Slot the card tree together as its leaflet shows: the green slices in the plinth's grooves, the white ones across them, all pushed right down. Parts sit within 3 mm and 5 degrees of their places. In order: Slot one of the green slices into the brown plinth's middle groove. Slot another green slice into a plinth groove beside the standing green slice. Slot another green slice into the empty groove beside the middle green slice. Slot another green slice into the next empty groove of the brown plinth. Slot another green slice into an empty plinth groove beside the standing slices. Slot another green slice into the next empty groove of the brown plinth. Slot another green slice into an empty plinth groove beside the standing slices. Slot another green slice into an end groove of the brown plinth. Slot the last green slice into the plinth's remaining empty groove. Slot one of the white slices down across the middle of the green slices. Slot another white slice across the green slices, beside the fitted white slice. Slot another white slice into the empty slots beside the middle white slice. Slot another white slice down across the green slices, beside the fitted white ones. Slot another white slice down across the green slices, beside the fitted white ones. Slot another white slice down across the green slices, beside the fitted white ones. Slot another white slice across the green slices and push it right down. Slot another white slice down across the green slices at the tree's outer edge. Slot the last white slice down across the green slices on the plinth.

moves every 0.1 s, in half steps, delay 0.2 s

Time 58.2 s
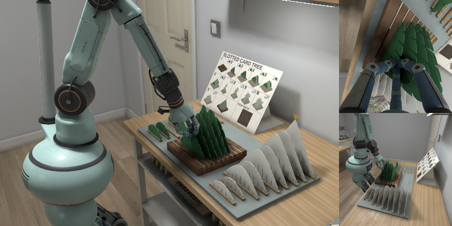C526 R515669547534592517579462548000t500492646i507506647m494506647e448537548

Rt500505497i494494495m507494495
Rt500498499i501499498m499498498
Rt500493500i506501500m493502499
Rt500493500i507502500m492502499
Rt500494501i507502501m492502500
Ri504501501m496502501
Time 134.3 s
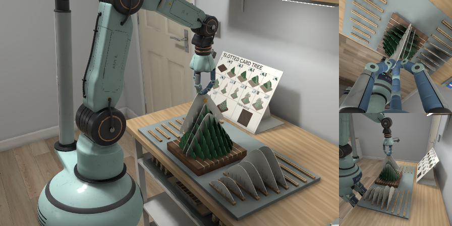C526 R527632560497600506550506414000t500492647i505505646m495505645e467534506

R500500500
hold
hold
R501508502496500499500
R503516505491500496500
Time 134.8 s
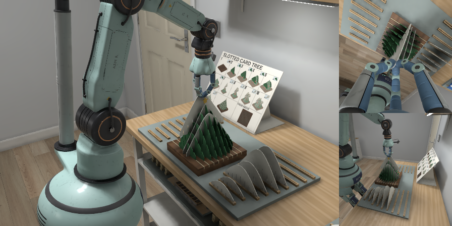C526 R526633560497600506550506414000t500491647i506505646m494505645e467534506

R503528505485502493500
R501534502483502492500
R500532502487500493500
R500526502491500494500t500507496i494495496m506495496
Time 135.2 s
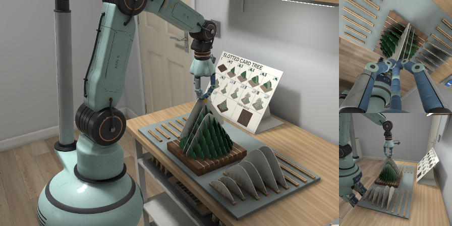C526 R527638560501600498550498413000t500492647i505505646m495505645e470535510

R498514500t500502499i498498499m502498499
Rt500499500i501501500m499501500
Rt500497500i502501500m498502500
R500500500t500495499i504502499m496502499
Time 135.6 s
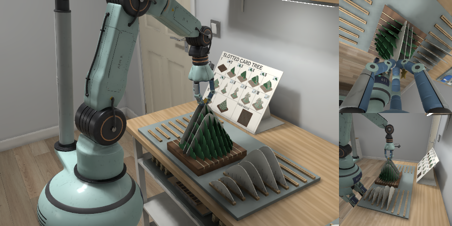C526 R527642560504600492549491413001t500491647i506505646m494505646e471536512

Rt500494500i505502500m496501500
Rt500496500m496501501
Ri504501501m496501501
hold
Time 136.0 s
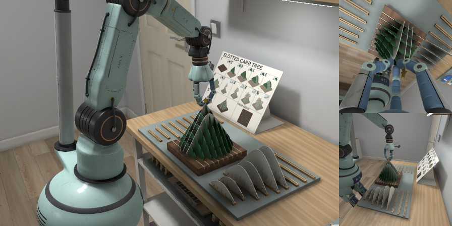C526 R527642560504600492549491413011t500485647i510507646m490507645e471536512

hold
R497510503495498497500
R492520508488496491500
R491524512486498491500
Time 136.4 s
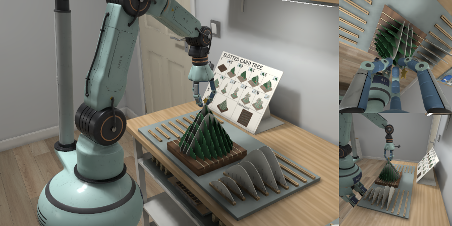C526 R527642560505600492549491413015t500484647i513508646m487508646e471537512

R493522511487500493500
R497518505493500496500
R500514502
R500508500
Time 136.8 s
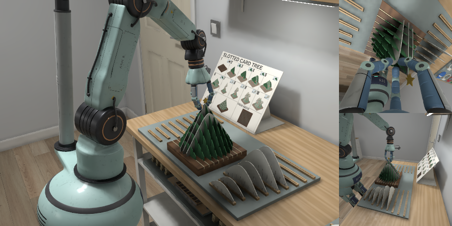C526 R526647562510598482550479416015t500484647i513508646m487508646e473538517

R500500500
R500488500m500499500
R500470500500498500500t500498500i502501500m498500500
R500446498500490500500m498501500
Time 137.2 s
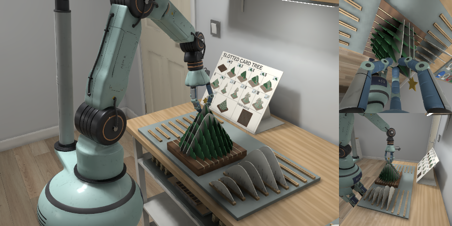C526 R525648562511598482550479416015t500484647i513508647m487508646e473538517

R500424498502482500500
R503408495504474501500
R509402488503468503500
R517404481503464503500
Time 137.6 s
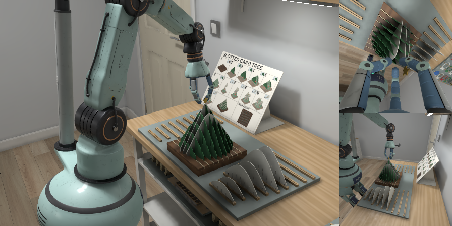C526 R526635562512598484558480421019t500482647i515509647m485509646e467535510

R522414474503464505500
R533434463501466504500
R542454452501466504500
R549484446503464503500
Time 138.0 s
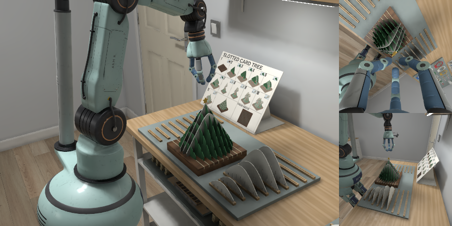C526 R530615557513599490577484438020t500482647i515509647m485509646e462532503

R550508444501464502500
R548526445501464504500
R547538447501464504500
R544544451499464504500
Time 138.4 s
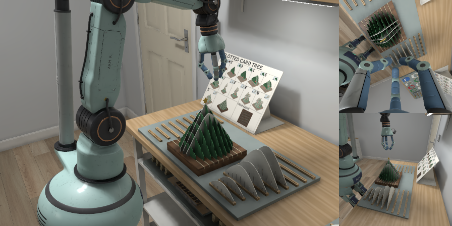C526 R540613545512599496591487461020t500482647i515509647m485509646e463532501

R541546454499464504500
R539550456501464504500
R539554454499464504500
R539554454499464504500
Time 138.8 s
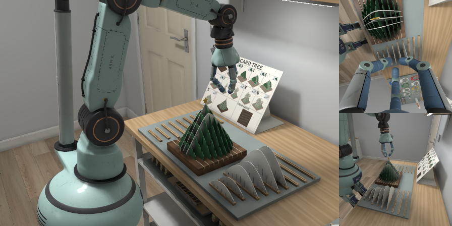C526 R549622535509600499599491487020t500482647i515509647m485509646e469534502

R541556454499464504500
R541558454499464504500
R543564457499464504500
R545570457497464503500
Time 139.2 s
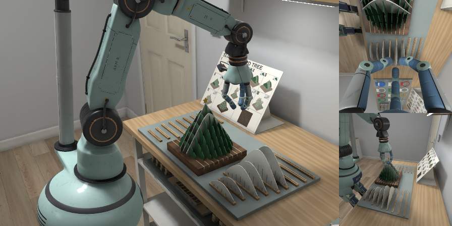C526 R558635525505600501599495514020t500482647i515509647m485509646e480538503

R545574455497464503500
R540570460498470501500
R534564467498476501500
R522550476500482502500
